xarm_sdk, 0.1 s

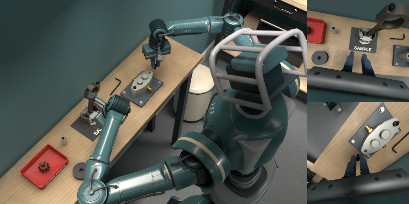R 521 -134 107, 1 0 -100, 45 89 1, 12. L 462 240 146, 47 1 -88, 3 -100 0, 22. Base. Camera -155 707 1320, 37 -46 -81, -74 -67 4
right.set_servo_cartesian([521.3, -133.7, 107.5, 179.7, 0.2, 153.2])
right.set_gripper_position(90)
left.set_servo_cartesian([462.5, 239.7, 145.8, 179.9, -28.0, 1.6])
left.set_gripper_position(172)
base.move(0.0, 0.0, 0.0)

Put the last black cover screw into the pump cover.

right.set_servo_cartesian([529.1, -114.4, 107.5, 180.0, 0.6, 176.2])
right.set_gripper_position(1)
left.set_servo_cartesian([462.6, 239.9, 145.7, 179.8, -28.0, 1.6])
